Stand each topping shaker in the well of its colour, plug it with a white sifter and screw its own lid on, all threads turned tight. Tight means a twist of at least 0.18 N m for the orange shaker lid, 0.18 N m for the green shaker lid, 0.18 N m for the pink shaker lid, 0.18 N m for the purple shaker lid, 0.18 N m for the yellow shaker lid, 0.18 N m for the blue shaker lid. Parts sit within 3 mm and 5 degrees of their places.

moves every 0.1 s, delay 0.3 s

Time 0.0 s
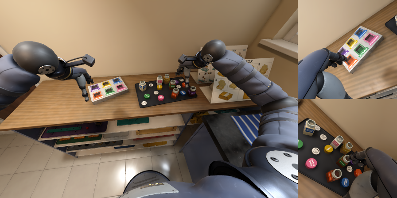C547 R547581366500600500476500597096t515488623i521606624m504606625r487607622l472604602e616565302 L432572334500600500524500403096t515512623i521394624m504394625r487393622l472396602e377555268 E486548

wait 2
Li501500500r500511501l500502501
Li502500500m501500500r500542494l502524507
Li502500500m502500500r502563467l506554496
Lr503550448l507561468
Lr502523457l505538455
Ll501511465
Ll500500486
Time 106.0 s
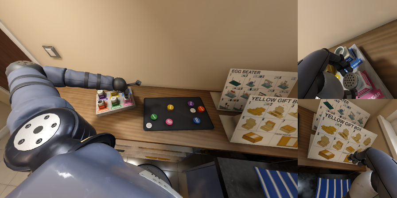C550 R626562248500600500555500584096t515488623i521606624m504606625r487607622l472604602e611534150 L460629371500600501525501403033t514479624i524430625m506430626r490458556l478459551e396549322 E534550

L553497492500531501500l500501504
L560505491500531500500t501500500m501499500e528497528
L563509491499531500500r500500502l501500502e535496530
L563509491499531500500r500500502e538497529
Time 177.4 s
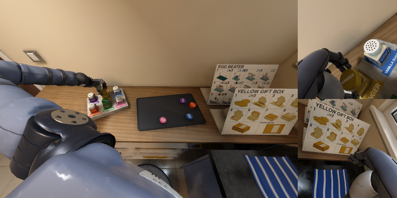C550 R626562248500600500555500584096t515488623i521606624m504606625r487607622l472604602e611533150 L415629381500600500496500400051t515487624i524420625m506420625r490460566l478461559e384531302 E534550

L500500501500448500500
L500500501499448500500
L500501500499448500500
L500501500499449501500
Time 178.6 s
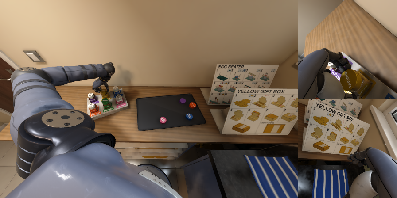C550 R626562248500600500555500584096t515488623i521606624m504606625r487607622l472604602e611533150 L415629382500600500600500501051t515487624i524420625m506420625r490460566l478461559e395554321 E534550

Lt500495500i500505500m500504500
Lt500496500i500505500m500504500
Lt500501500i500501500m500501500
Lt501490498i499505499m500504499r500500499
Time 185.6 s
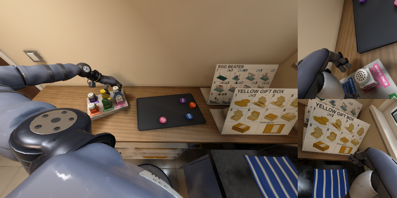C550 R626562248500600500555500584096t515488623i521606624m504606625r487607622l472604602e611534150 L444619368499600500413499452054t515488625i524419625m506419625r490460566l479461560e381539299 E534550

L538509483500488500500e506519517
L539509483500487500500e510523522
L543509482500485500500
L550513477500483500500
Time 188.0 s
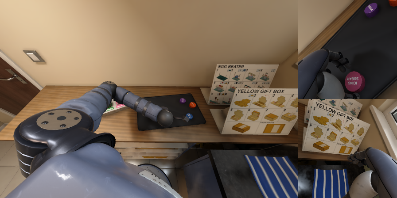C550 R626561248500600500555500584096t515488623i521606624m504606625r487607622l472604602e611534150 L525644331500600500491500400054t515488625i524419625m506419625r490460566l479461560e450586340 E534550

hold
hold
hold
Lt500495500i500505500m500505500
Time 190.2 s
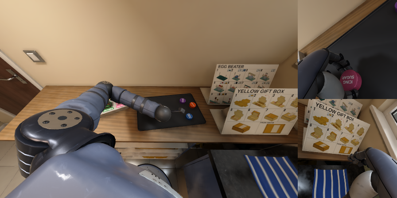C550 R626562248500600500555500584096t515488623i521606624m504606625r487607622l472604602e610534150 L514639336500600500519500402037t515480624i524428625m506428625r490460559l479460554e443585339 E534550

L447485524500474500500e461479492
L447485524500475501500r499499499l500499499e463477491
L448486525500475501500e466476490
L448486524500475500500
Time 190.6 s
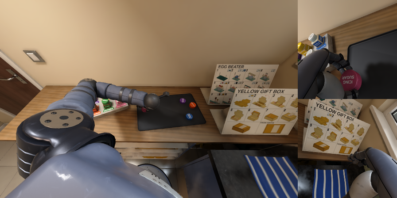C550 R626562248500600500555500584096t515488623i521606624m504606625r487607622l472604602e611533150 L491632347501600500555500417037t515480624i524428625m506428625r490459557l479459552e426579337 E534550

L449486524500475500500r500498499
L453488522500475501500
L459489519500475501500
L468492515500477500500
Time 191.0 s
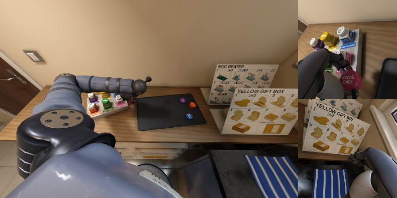C550 R626562248500600500555500584096t515488623i521606624m504606625r487607622l472604602e611533150 L468625357501600500583500444037t515480624i524428625m506428625r490458556l478458551e410568332 E534550

L477495511500482500500
L487498506500488501500
L495502502
L499505501501499500500
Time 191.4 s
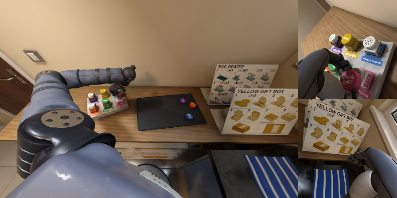C550 R626561248500600500555500584096t515488623i521606624m504606625r487607622l472604602e611534150 L450621366501600500598499478037t515480624i524428625m506428625r490457556l478458551e403562328 E534550

L500505500
L501503500
L501502500
hold
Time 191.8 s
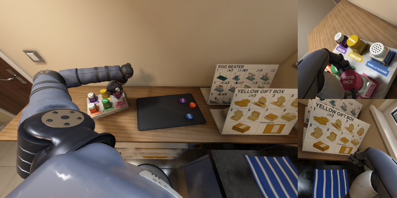C550 R626561248500600500555500584096t515488623i521606624m504606625r487607622l472604602e611533150 L446621367500600500599500489037t515480624i524428625m506428625r490457556l478458551e402561327 E534550

hold
hold
L499501499
L499503499t501471491
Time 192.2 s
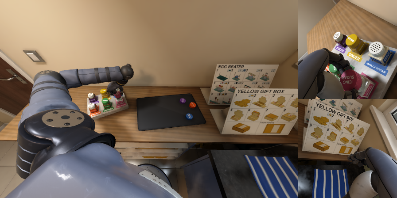C550 R626562248500600500555500584096t515488623i521606624m504606625r487607622l472604602e611533150 L446622367500600501599500489037t515480624i524428625m506428625r490457556l478458551e402562327 E534550

L499505499
L500506500
L500506500
L500505500
L500505500
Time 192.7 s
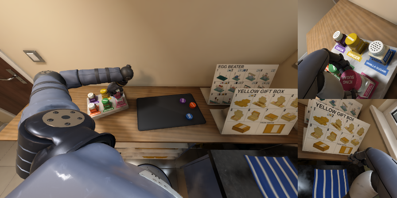C550 R626561248500600500555500584096t515488623i521606624m504606625r487607622l472604602e611534150 L446624367500600501599500489037t514480624i524428625m506428625r490457556l478458551e402562327 E534550

L500506500
L499506500
L500505500
L500506500
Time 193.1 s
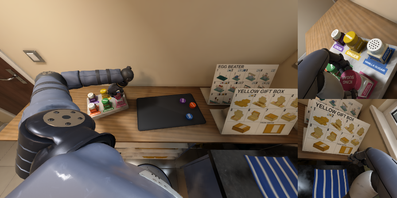C550 R626562248500600500555500584096t515488623i521606624m504606625r487607622l472604602e611534150 L446626367500600501599500489037t514480624i524428625m506428625r490457556l478458551e403563327 E534550

L500505500
hold
hold
L500501500499514500500
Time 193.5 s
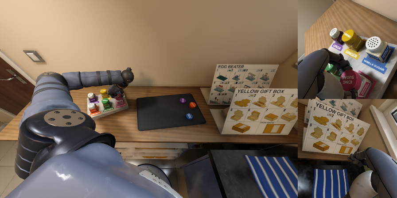C550 R626562248500600500555500584096t515488623i521606624m504606625r487607622l472604602e611533150 L446629367500600501599500489037t514480624i524428625m506428625r490457556l478458551e403564327 E534550

L500501500499530500500
L500501500500541500500
L500501500500548500500t503471492
L500501500499552499500
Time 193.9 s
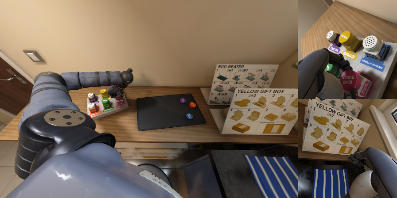C550 R626562248500600500555500584096t515488623i521606624m504606625r487607622l472604602e610533150 L446629367500600500597500475037t514480624i524428625m506428625r490457556l478458551e402563327 E534550

L500501500499552499500
L500501499500552500500
L500501499500552500500e484466473
L500501499500551499500
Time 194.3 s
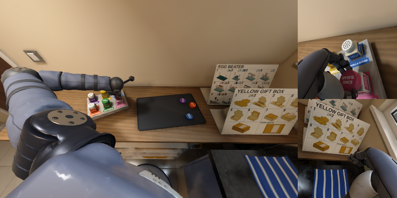C550 R626562248500600500555500584096t515488623i521606624m504606625r487607622l472604602e611534150 L446629368500600499556499417037t514480624i524428625m506428625r490457556l478458551e392552318 E534550

L500502499500548499500
L500501499500536499500
L500501499499523499500
L500501499499517499500
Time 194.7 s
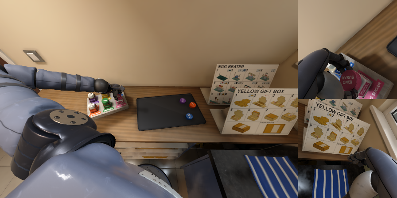C550 R626561248500600500555500584096t515488623i521606624m504606625r487607622l472604602e611534150 L446629367499600500482500402037t515480624i524428625m506428625r490457556l478458551e385538307 E534550

L500501499500515500500
L500501499500515500500
L499502498499515500500e507488508
L499502499499514500500e509489510
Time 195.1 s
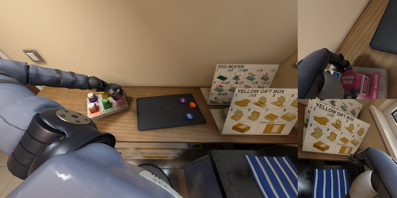C550 R626561248500600500555500584096t515488623i521606624m504606625r487607622l472604602e611534150 L446629367500600500449500414037t514480624i524428625m506428625r490457556l478458551e385531305 E534550

L499502500500512500500e504496505
L499501500500510500500e497507498
L499501499499510500500
L499501499499511500500
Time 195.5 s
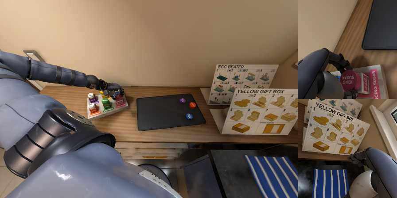C550 R626562248500600500555500584096t515488623i521606624m504606625r487607622l472604602e610533150 L446629367500600500431500427037t514480624i524428625m506428625r490457556l478458551e388527308 E534550

L500501499500511500500
L500501499500510500500
L500501499500510500500
L500501499500510500500
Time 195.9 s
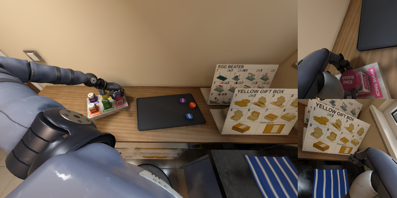C550 R626562248500600500555500584096t515488623i521606624m504606625r487607622l472604602e611533150 L446629367500600500421500439037t515480624i524428625m506428625r490457556l478458551e386531307 E534550

L500501499500511501500
L500501500499512501500
L499502500499523500500
L499502499500539500500
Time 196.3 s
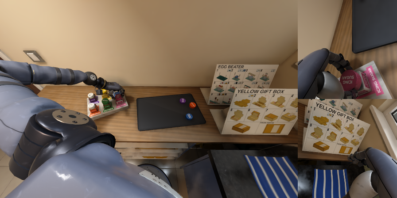C550 R626562248500600500555500584096t515488623i521606624m504606625r487607622l472604602e611533150 L446629367500600500413500451037t515480624i524428625m506428625r490457556l478458551e385535306 E534550

L499502499500548500500
L499502500500550500500t504471492
L499501500499536500500
L499501500499516501500
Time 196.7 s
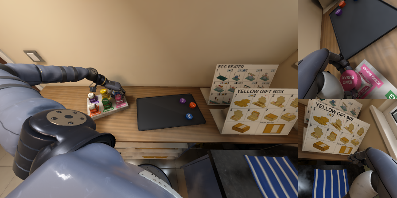C550 R626562248500600500555500584096t515488623i521606624m504606625r487607622l472604602e610533150 L446629367500600500400500494037t514480624i524428625m506428625r490457556l478458551e386541309 E534550

hold
hold
hold
hold
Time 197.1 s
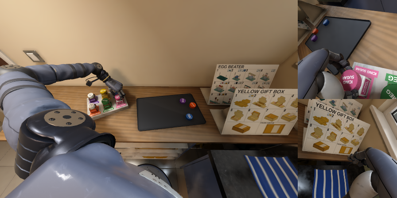C550 R626562248500600500555500584096t515488623i521606624m504606625r487607622l472604602e610533149 L446629367500600500407500535037t516481624i524428625m506428625r490457556l478458551e390549316 E534550

L499500500t502473493i498514497m500513496
Lt501488498i499506499m500506499
Lt500501500i500499500m500499500
L499499500500498500500t500502500i500498500m500498500
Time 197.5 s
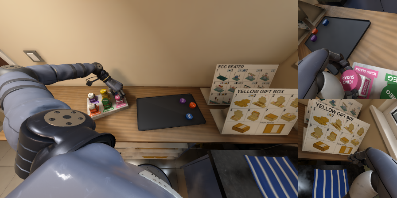C550 R626562248500600500555500584096t515488623i521606624m504606625r487607622l472604602e610533150 L446629367500600500406500535037t516481624i524428625m506428625r490457556l478458551e391549316 E534550

L499500500500486500500t500502500i500497500m500497500
L500500500500471500500t500503500i500497500m500497500
L500499499500459500500t500505500i500495500m500494500r500501502l500501502
L500499499501454500500t500503500r500502506l500501503
L500499499501461500500m500497500r500501504l501503504
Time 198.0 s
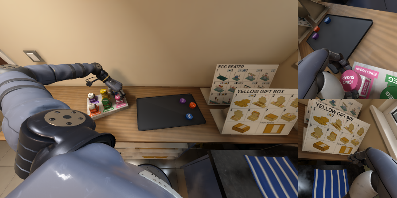C550 R626562248500600500555500584096t515488623i521606624m504606625r487607622l472604602e610533149 L446629367500600499404500527043t515483624i523425625m506426625r490457556l478458551e389548315 E534550

L501499500501471500500r500503504l501501505
L501500501500476500500r500502504
L500501501500477500500l500500503
L500500501500480500500t500499500
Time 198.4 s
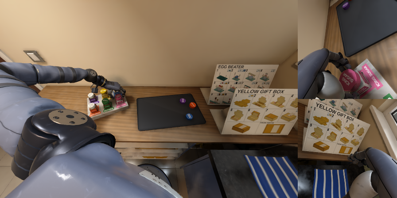C550 R626562248500600500555500584096t515488623i521606624m504606625r487607622l472604602e611534150 L446629367500600499406500466051t515487624i523421625m506420625r490458560l478460554e385538307 E534550

L500499500500485500500r500500502l500500502
L500499500500488500500e506489505
L501500499500489500500r500499501
L501500500500489499500r500499501
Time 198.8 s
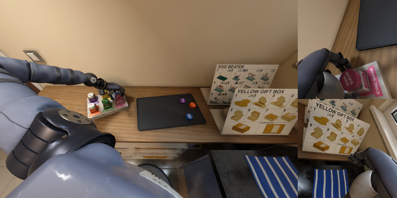C550 R626562248500600500555500584096t515488623i521606624m504606625r487607622l472604602e611533150 L446629367500600500423499437051t515487624i523421625m506420625r490461564l478461558e387530307 E534550

L500500500500488500500
L499500501500488500500
L500500500500489500500
L500500500500489500500
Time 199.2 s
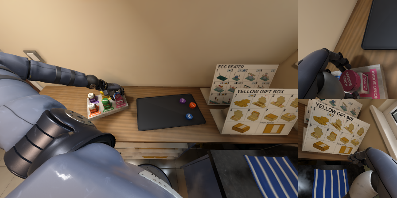C550 R626562248500600500555500584096t515488623i521606624m504606625r487607622l472604602e610533150 L446629367500600499435500424051t515486624i523421625m506420625r490460566l478461560e387528307 E534550

L501500500500484500500
L500501500500473501500
L501500501500464500500
L501499501500457500500
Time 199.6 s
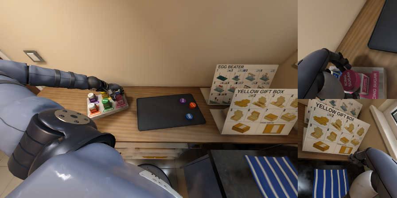C550 R626562248500600500555500584096t515488623i521606624m504606625r487607622l472604602e611533150 L446629367500600499449500414051t515486624i523421625m506420625r490460566l478461560e385532305 E534550

L500500500500452500500
L500500501500449500500
L501501501500448501500
L501501500499448501500
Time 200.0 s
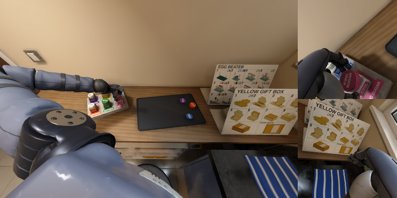C550 R626562248500600500555500584096t515488623i521606624m504606625r487607622l472604602e611533150 L446629367500600499497499400051t515486624i523421625m506420625r490460566l478461560e385539307 E534550

L500501500499448501500
L499501500499448501500
L500501499499449500500
L501501499499464500500
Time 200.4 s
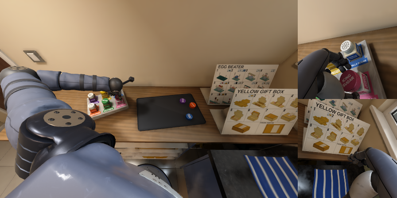C550 R626562248500600500555500584096t515488623i521606624m504606625r487607622l472604602e611533150 L446629367501600500568500427051t515486624i523421625m506420625r490460566l478461560e393553319 E534550

L500501499499485500500
L499500499
hold
Lt500498500i500502500m500502500
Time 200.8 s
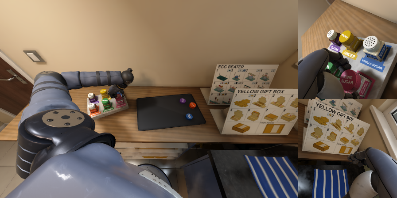C550 R626562248500600500555500584096t515488623i521606624m504606625r487607622l472604602e610533149 L446629367500600500599500487051t515486624i523421625m506420625r490460566l478461560e403563328 E534550

Lt500495500i500505500m500505500
hold
Lt500495500i500505500m500505500
Lt500496500i500505500m500505500
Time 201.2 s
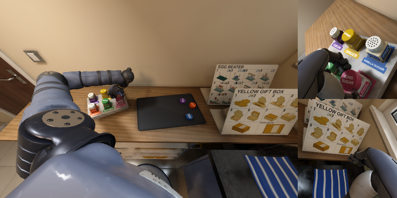C550 R626562248500600500555500584096t515488623i521606624m504606625r487607622l472604602e611533150 L446629367500600500599500490050t515486624i523421625m506420625r490460566l478461560e403563328 E534550

Lt499500500i501500500m501500500
Lt500492499i500503500m500503499r500500499l501500499
Lt501481496i499508498m500508497r500500497l501500497
Lt502471492i498514497m499513496
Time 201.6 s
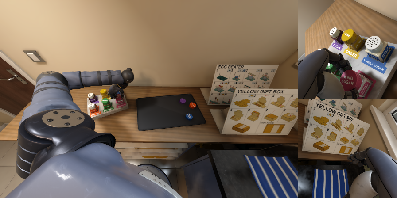C550 R626562248500600500555500584096t515488623i521606624m504606625r487607622l472604602e611533150 L446629367500600500599500490040t515482625i524427626m506426626r490460566l478461560e403563328 E534550

L500500500500510500500m500514496r500500497l500500497
L500500500500525500500t502472492i498515497m500515496r500500497l500500498
L500500499500538500500r500500497l500500498
L500500499500546500500r500500497l501499498
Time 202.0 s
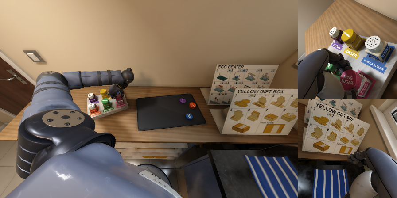C550 R626562248500600500555500584096t515488623i521606624m504606625r487607622l472604602e610533149 L446629367500600500599500488037t515479624i524427625m506426625r490460563l479460557e403563328 E534550

L499500499500550500500
L499500499500552500500r500499497l500499498
L500500499500552499500
L500500499500552499500e481468470
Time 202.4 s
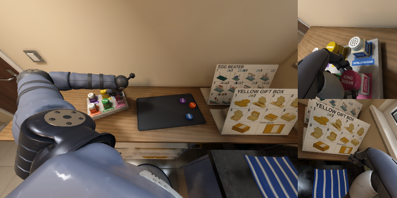C550 R626562248500600500555500584096t515488623i521606624m504606625r487607622l472604602e611533150 L446629367500600500575500434037t516479624i524428625m506427625r490460560l479460554e396557322 E534550

L499500499500550499500r499499498l500499498
L499501498499548499500
L499501498499540500500
L499500499500527499500i499515496r500498499
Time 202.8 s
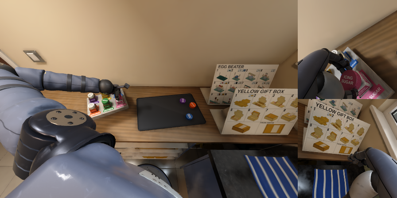C550 R626561248500600500555500584096t515488623i521606624m504606625r487607622l472604602e611533150 L446629367499600500506500400037t516479624i523428626m506427625r490459557l479459553e387542310 E534550

L499500500500518499500
L499500500499515499500
L499500499499514500500
L499500499500514500500
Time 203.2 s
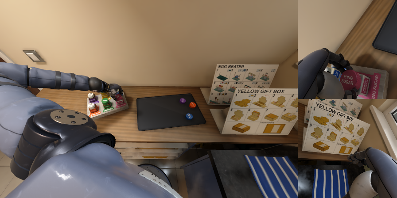C550 R626561248500600500555500584096t515488623i521606624m504606625r487607622l472604602e611534150 L446629367499600500455500411037t516479624i524428625m506427625r490457556l478458551e384534304 E534550

L499500499500515500500
L499501500499513500500e510486511
L500501500499511500500
L499500500500510500500
